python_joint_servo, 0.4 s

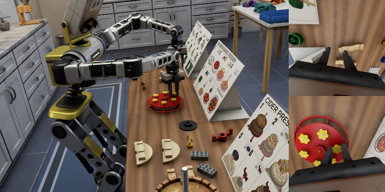R joints 89 -8 -99 59 -86 82 -60, 472 94 837, 0 0 -100, 80 59 0, 27. L joints 115 61 -123 91 -78 79 -63, 464 372 887, 0 0 -100, -100 -2 0, 40. Torso joints 336. Base. Camera 688 -1250 1506, -24 86 -44, 97 22 -10
right.servo_j([1.557, -0.141, -1.719, 1.027, -1.505, 1.439, -1.042])
right.gripper.move(0.027)
left.servo_j([2.006, 1.063, -2.153, 1.582, -1.364, 1.377, -1.108])
left.gripper.move(0.040)
torso.move(0.336)
base.move(0.000, 0.000, 0.000)

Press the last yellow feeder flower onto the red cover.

right.servo_j([1.536, -0.148, -1.731, 1.011, -1.516, 1.423, -1.049])
right.gripper.move(0.000)
left.servo_j([2.004, 1.061, -2.153, 1.579, -1.363, 1.377, -1.110])
